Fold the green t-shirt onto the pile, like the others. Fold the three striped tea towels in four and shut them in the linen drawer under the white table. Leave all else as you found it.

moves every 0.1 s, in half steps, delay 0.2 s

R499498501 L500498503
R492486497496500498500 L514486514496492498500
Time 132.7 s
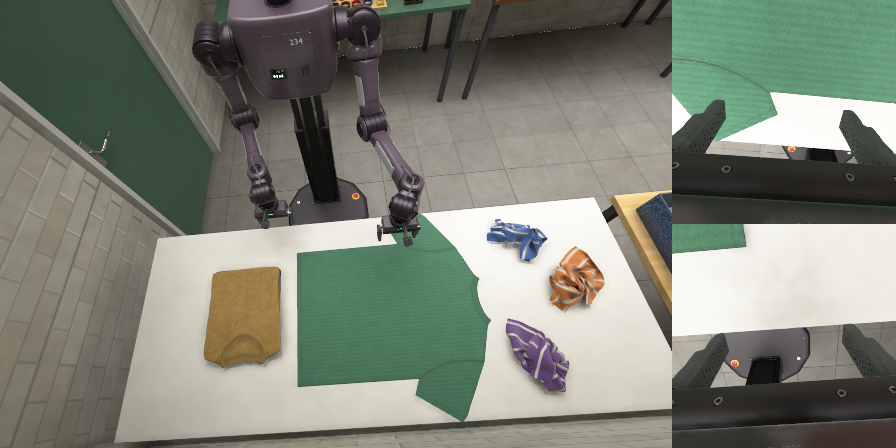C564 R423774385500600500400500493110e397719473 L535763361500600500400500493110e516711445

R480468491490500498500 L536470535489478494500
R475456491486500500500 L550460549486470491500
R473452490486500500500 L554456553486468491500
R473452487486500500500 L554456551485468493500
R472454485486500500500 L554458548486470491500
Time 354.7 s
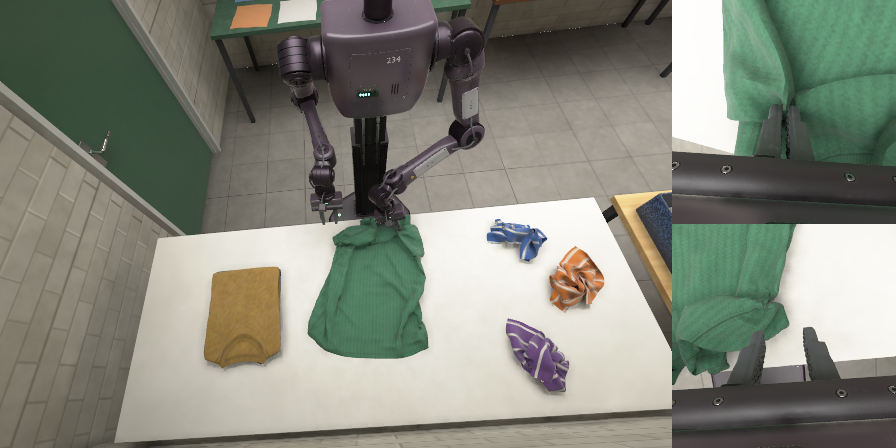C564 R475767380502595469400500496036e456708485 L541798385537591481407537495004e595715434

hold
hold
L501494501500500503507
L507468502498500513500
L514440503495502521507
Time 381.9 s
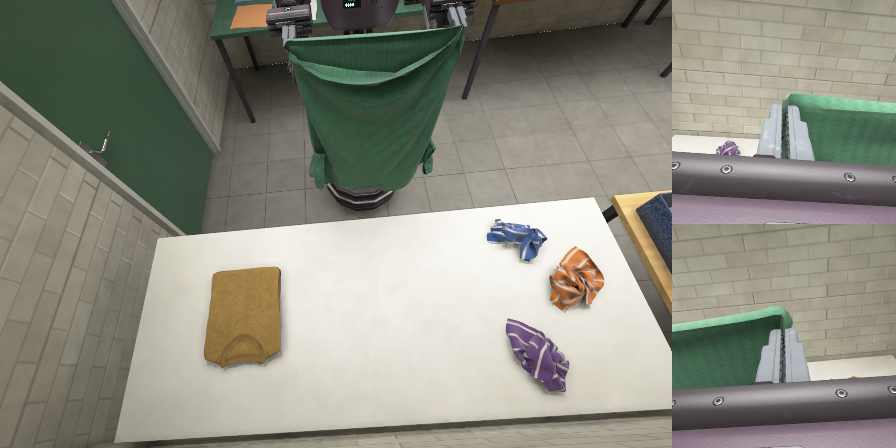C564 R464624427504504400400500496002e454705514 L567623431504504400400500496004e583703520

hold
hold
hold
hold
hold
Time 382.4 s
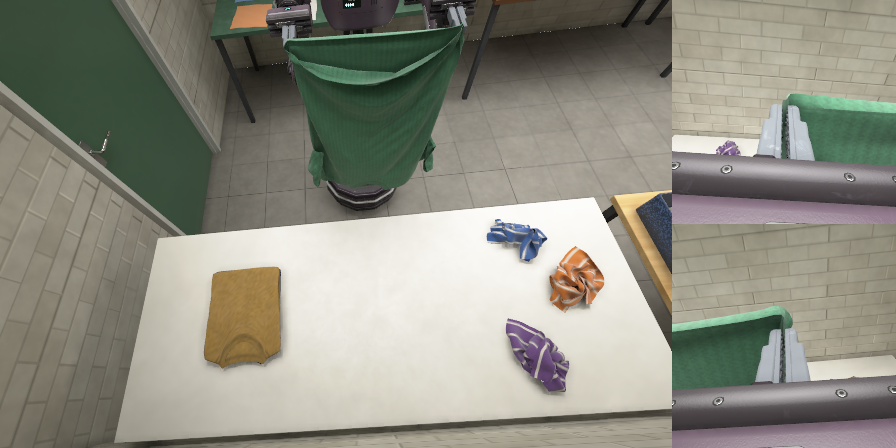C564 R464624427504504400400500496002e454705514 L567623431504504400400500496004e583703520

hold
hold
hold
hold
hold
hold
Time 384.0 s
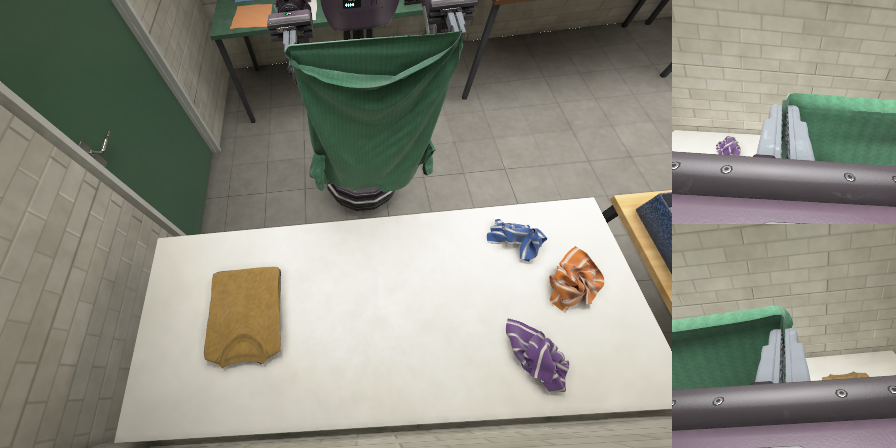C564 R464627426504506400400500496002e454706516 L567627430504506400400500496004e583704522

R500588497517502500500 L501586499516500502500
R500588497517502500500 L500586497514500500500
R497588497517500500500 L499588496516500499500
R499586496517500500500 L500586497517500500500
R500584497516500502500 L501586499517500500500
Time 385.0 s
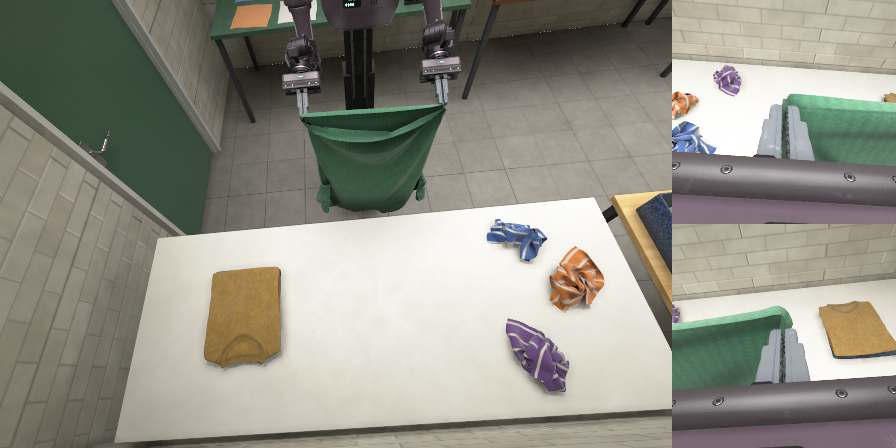C564 R464679423504539408400500496002e457717541 L567679427503538408400500497004e587714545

R500592497520502500500 L499590499520500500500
R499592499520502500500 L499590499520500500500
R499590499520500500500e515500507 L500590500520500500500
R500590500520500500500 L500590500520500500500
R500590500518500502500 L501590499520498500500
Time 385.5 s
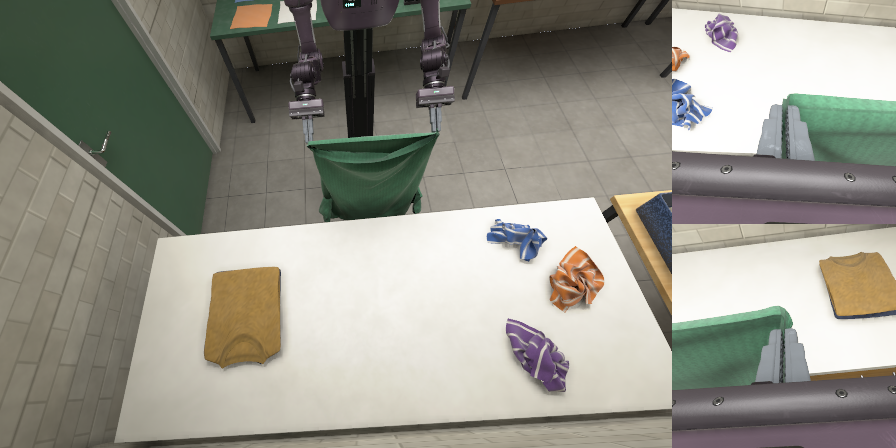C564 R464706422503556417400500497002e459718547 L567706426503555417400500497004e584716550

R499584499518500502500 L499584499517500500500
R499550501511500500500 L499550501511500500500
R500514503 L500514503
R498498504
hold
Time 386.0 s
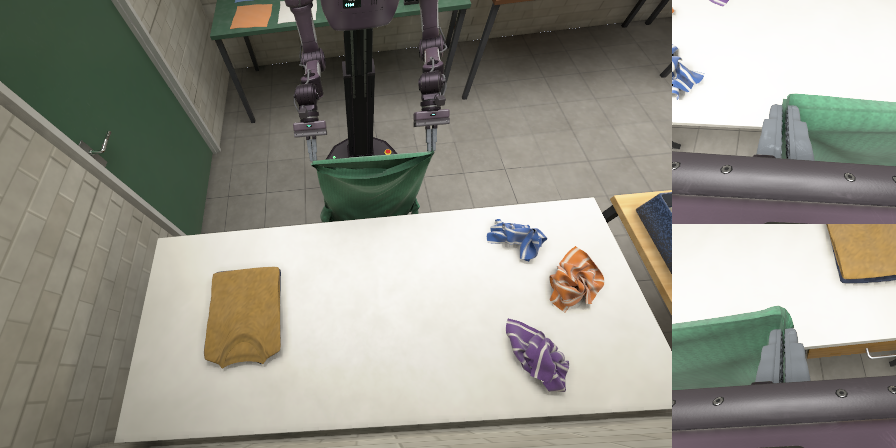C564 R464725421503567426400500496002e461718548 L567726425503567426400500496004e582717551

hold
hold
hold
L499498501
hold
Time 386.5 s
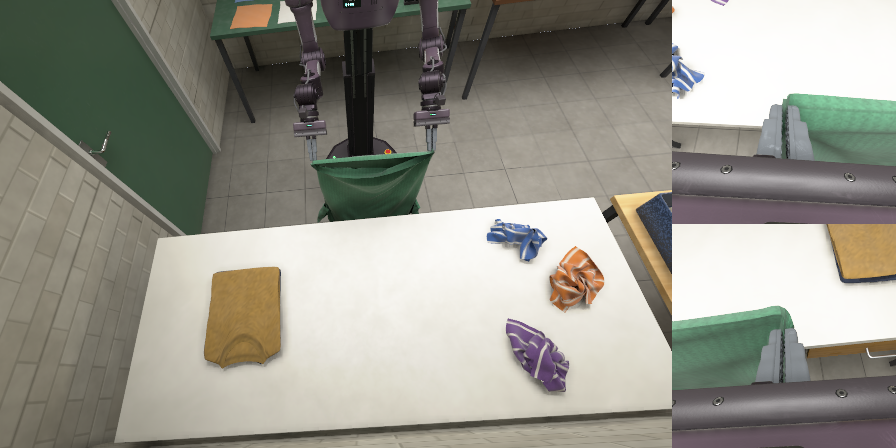C564 R464725421503567426400500496002e461718548 L567725425503567426400500496004e582717551

hold
hold
hold
hold
hold
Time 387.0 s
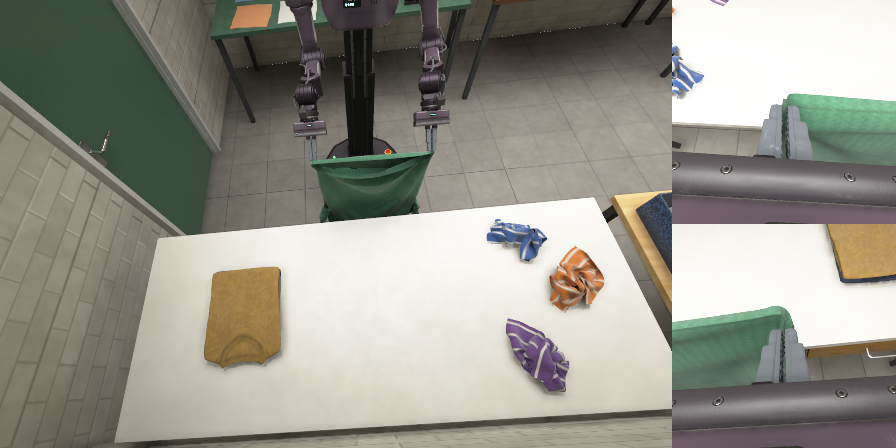C564 R464725421503567426400500496002e461718548 L567725425503567426400500496004e582717551

hold
hold
hold
hold
hold
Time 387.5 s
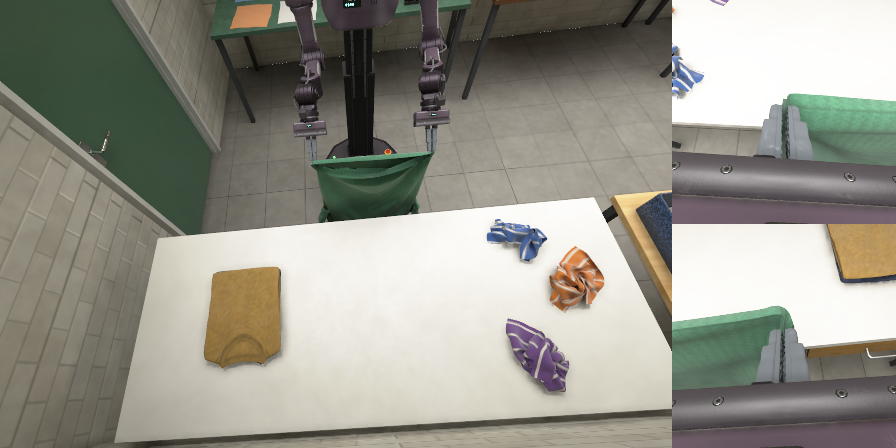C564 R464725421503567426400500496002e461718548 L567725425503567426400500496004e582717551

hold
hold
hold
hold
hold
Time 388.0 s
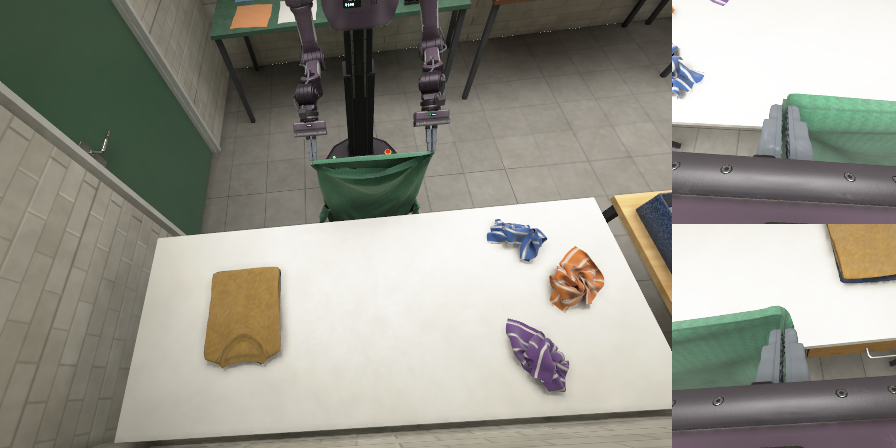C564 R464725421503567426400500496002e461718548 L567725425503567426400500496004e582717551

hold
hold
hold
hold
hold
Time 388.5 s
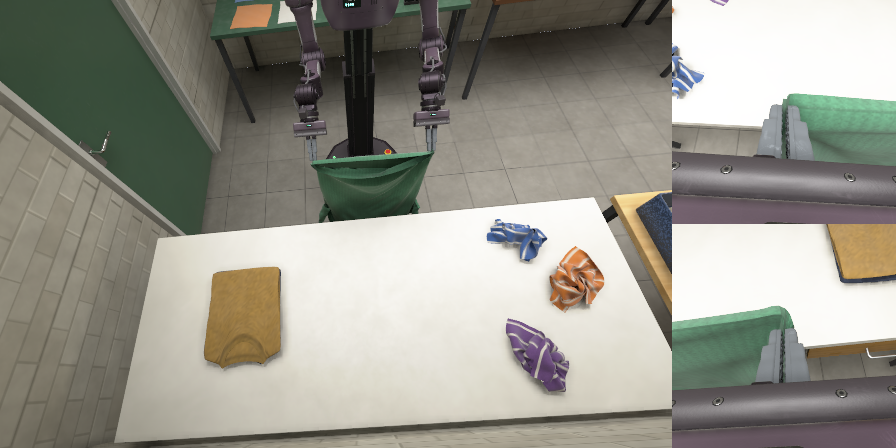C564 R464725421503567426400500496002e461718548 L567725425503567426400500496004e582717551

hold
hold
R500504503e503506494 L500504503e507504493
R500516503e503518494 L500516503e507516493
R500528503e500530494 L501528501e500530494
R499538501e499538496 L500536500e499538496
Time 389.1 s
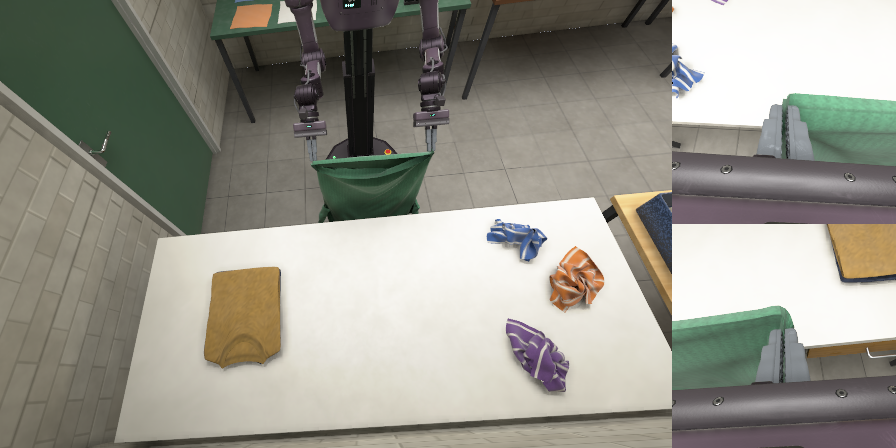C564 R464726421503567426400500496002e461719548 L567726425503567426400500496004e583717551

R497548503e500540497 L499546501e501540499
R497548503e501540499 L500548503e503540500
R500542503e502540496 L498542504e501540499
R500536503e500540494 L498536504e500540494
R500540503e500540494 L500540503e500540497
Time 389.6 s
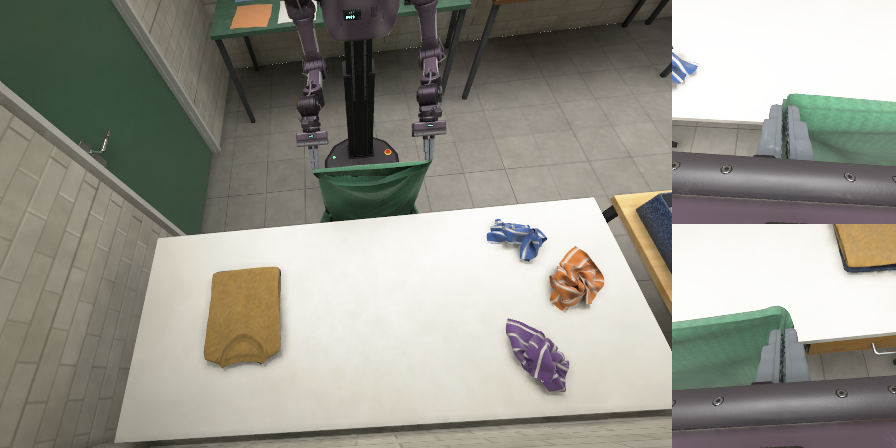C564 R464738421503567426400500496002e462729548 L567737425503567426400500496004e583727551

R499538501e500540494 L501538501e499540496
R499536501e499540493 L500538503e499540496
R500538503e499540496 L500540503e502540496
R498540504e499540496 L500540503e502540496
R498540504e499540496 L500538503e499540496
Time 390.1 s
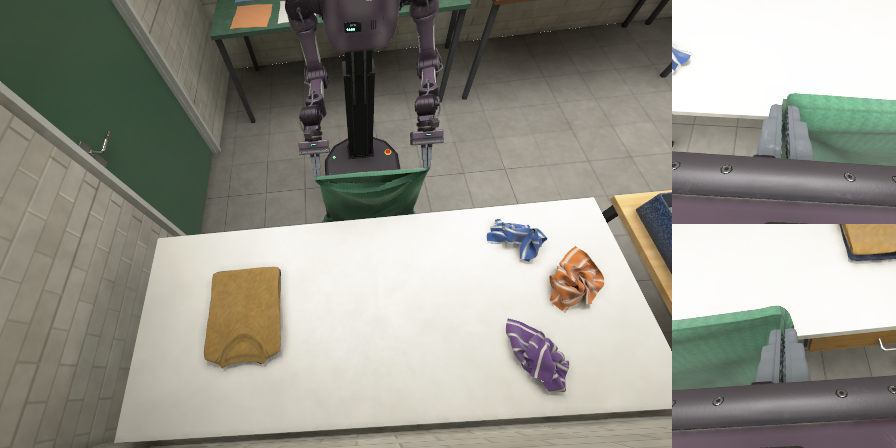C564 R464750421503567426400500496002e462741548 L567750425503567426400500496004e583739551

R499538501e500540494 L499536501e499540496
R499538501e500540494 L499538501e499540496
R499536501e500540494 L500538503e500540497
R500532503e499540493 L500534503e499540496
R500524503e496538490 L500524503e497538491
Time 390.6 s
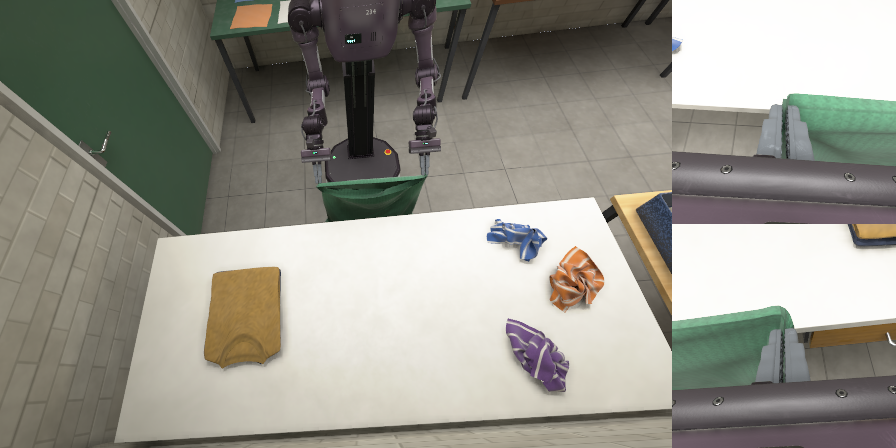C564 R464762421503567426400500496002e462752548 L567762425503567426400500496004e583750551

R500514503e497524491 L500512503e499524493
Re500506494
hold
hold
R497500503
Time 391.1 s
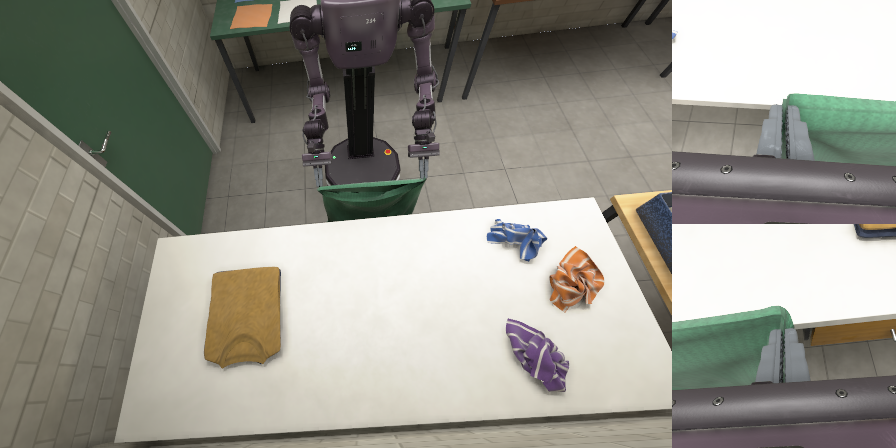C564 R464766421503567426400500496002e461760548 L567766425503567426400500496004e583758550

hold
hold
B503500500
B507500500
R500500500 B511500500
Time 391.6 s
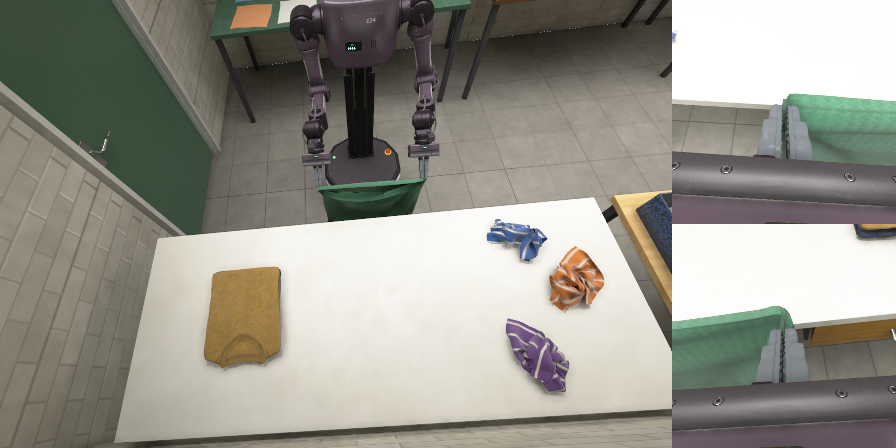C564 R464766421503567426400500496002e462760548 L567766425503567426400500496004e583758550

B516500500
B520499499
B524499499
B528500500
B532500500
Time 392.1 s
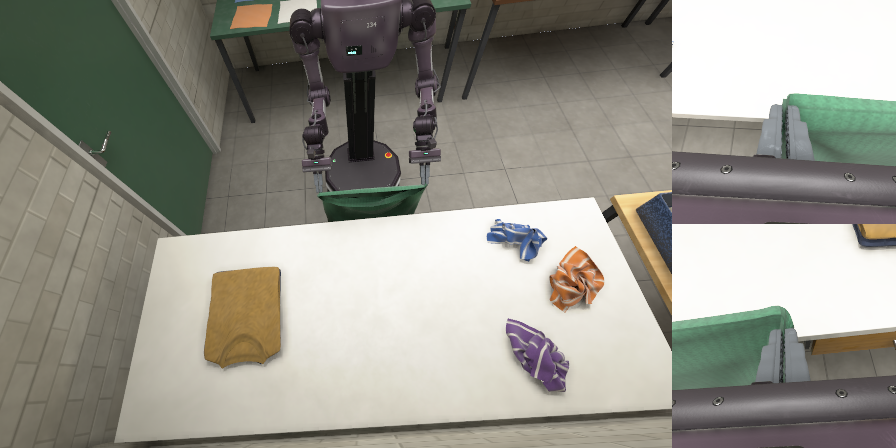C564 R464766413502567426400500497002e462760540 L567767416502567426400500496004e583758543

B535499499
B538499499
B541499499
B544499499
B547500499
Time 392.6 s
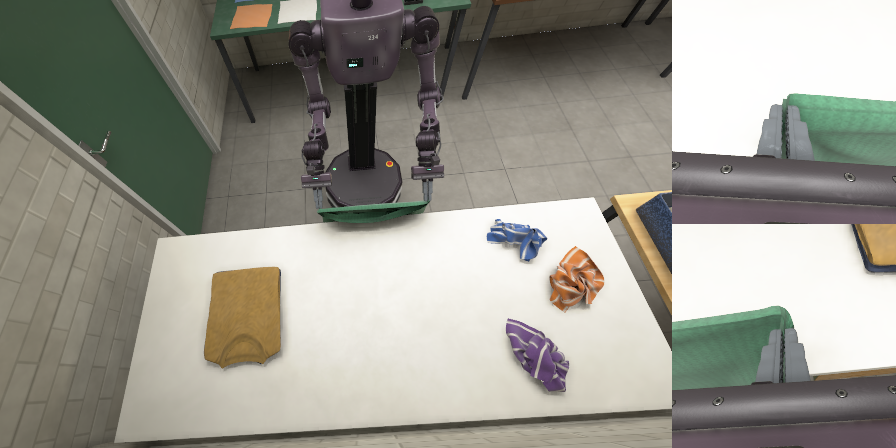C564 R464766396502567426400500497002e462760522 L568767399502567426400500496004e583758525

B549500499
B551499499
B553499499
B554499499
L499498501 B554499499
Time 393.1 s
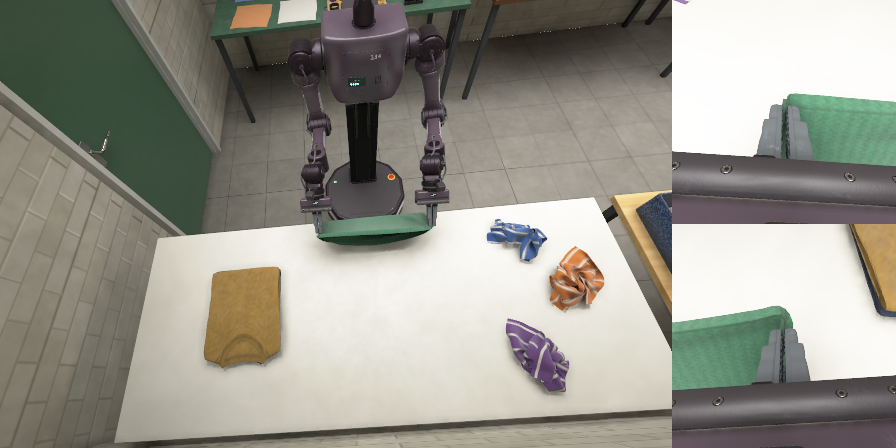C564 R465766367502567426400500497002e463760496 L568767370502567426400500497004e584758498

B555499499
B555499499
B555499499
B555499499
B554499499
